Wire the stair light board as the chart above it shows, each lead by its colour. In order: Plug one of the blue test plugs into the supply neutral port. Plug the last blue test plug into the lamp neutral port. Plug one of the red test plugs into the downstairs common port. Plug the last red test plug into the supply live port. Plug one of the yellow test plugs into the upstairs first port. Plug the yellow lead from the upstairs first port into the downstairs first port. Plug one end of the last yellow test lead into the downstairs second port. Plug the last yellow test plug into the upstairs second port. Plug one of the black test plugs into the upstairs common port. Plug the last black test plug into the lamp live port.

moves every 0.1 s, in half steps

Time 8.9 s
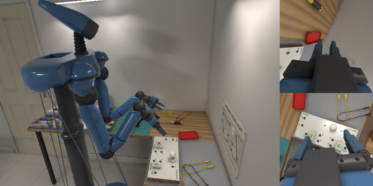C521 R525656486555582518531500405094e442666457 L540664581580558514557419514024e424667560

R498536499e502540501 L500538500e500540500
R500536500e502540501 L500538500e500540500
R500538500e500540500 L500538500e500540500
R500534500e504538502 L500532500e502540501
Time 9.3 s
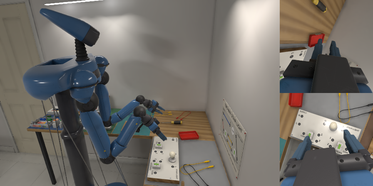C521 R525664486555582518531500405094e442675457 L540673581580558514557419514024e424676560

R500524500e511534505 L500522500e508536501
R500510500e509520504 L498510499e506522500
hold
L500500500
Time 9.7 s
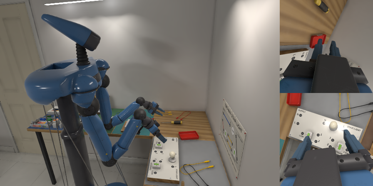C521 R525667486555582518531500405094e444680458 L540676581580558514557419514024e425681560

hold
hold
L483506519493496501500
L469510539483490504500
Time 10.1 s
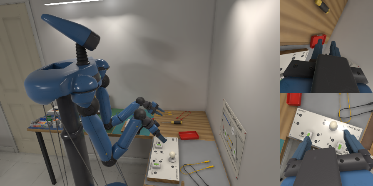C521 R525667486555582518531500405094e444680458 L539676583579559514557419517024e424681560

L458512554477486503500
L449516561472484504500
L443516565471482503500
L441516569469480502500
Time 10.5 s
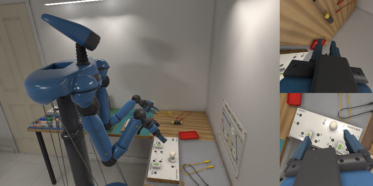C521 R525667486555582518531500405094e444680458 L528679596577563511555427539024e421681558

L440518572469480502500
L438520576471480503500
L437522580471480503500
L436522582473480502500
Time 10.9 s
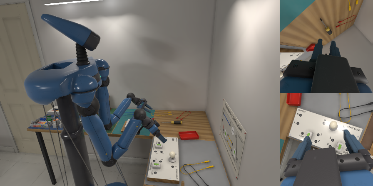C521 R525667486555582518531500405094e444680458 L514684613574567506548440563024e422681557

L434522581473482502500
L433522578473482502500
L433522578474480500500
L431522577472480499500
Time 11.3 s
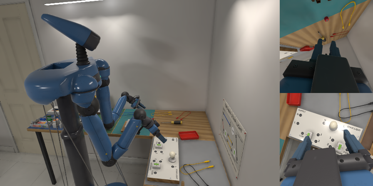C521 R525668486555582518531500405094e444680458 L499689630574567503538455581024e425681562

L430522575471482501500
L430522575471482501500
L432522576470480498500
L433520572470480498500
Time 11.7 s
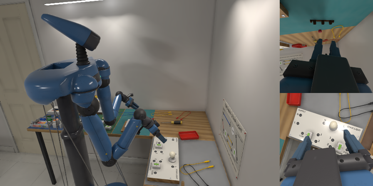C521 R525668486555582518531500405094e444680458 L483693647575567498525475594024e427680574

L437520569470480498500
L438522565473482497500
L447530554477484499500
L459538541481488499500
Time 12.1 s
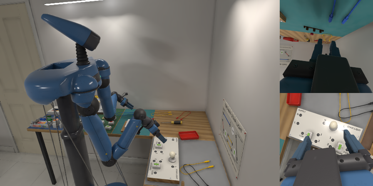C521 R525667486555582518531500405094e444680458 L470699661576564494512495599024e425677586

L477542523489492500500
L493540506
L501526498
hold
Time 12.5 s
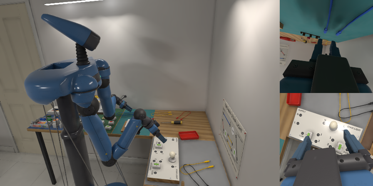C521 R525668486555582518531500405094e444680458 L467707664577564494508500600024e424677588

hold
hold
L518514494500502500500
L533526488500504500500
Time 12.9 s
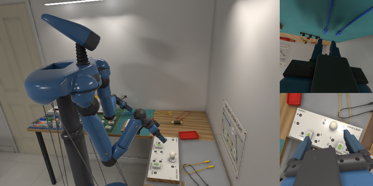C521 R525667486555582518531500405094e444680458 L468708664577564493509500600024e424677588

L531530489500504500500
L520528493
L510526496
L503522499
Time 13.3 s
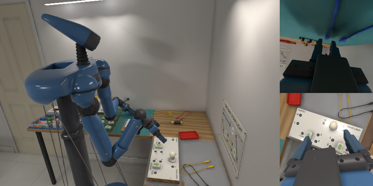C521 R525668486555582518531500405094e444680458 L473715662577564492511500599024e425677587

L500516500
L500512500
hold
hold
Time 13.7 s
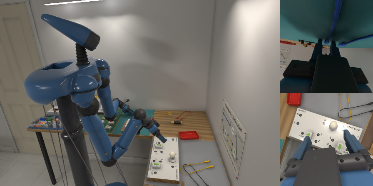C521 R525667486555582518531500405094e444680458 L473717662577564492510500599024e425677587

hold
L500502500500500500476
hold
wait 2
R499500502 L499502502
